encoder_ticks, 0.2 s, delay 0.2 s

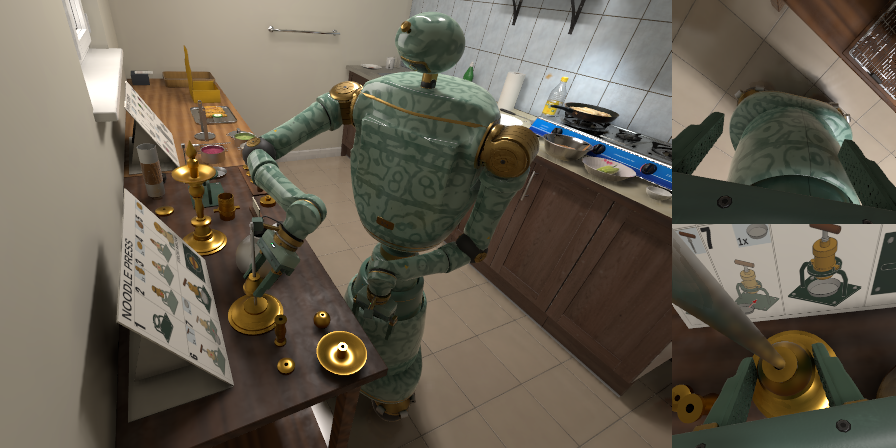R joints 73 22 -87 97 65 -111 132, 563 -111 907, 58 -23 -78, -35 -94 1, 53. L joints -3 1 -32 97 29 -106 65, 274 80 653, 0 0 -100, 0 -100 0, 110. Torso joints 336. Base. Camera 959 369 1501, -69 -46 -56, -61 79 9
2879,2300,1062,3149,2787,782,3547,53,2010,2061,1685,3148,2378,845,2791,110,336,0,0,2048

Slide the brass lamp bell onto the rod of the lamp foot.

2830,2286,1036,3094,2697,862,3525,44,2009,2062,1685,3148,2378,846,2791,110,337,0,0,2048
